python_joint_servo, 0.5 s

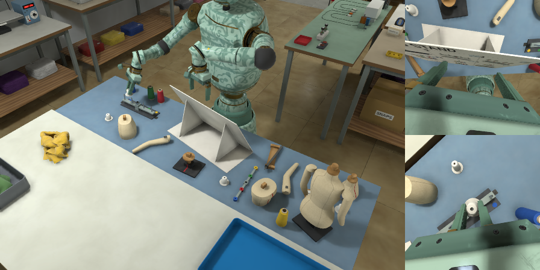R joints 41 34 -32 101 62 -108 -104, 574 -276 117, 42 -7 -90, -16 -99 0, 25. L joints 123 48 -108 121 132 -98 100, 426 194 289, 0 0 -100, 0 -100 0, 110. Torso joints 267. Base. Camera 1212 1195 1135, -47 -59 -66, -78 63 0
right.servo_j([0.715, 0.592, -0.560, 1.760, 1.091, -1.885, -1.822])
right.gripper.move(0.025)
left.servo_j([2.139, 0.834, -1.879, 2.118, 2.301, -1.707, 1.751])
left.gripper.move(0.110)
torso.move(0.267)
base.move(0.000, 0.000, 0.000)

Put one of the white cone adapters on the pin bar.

right.servo_j([0.686, 0.595, -0.571, 1.766, 1.065, -1.855, -1.822])
right.gripper.move(0.000)
left.servo_j([2.139, 0.833, -1.880, 2.119, 2.300, -1.707, 1.752])
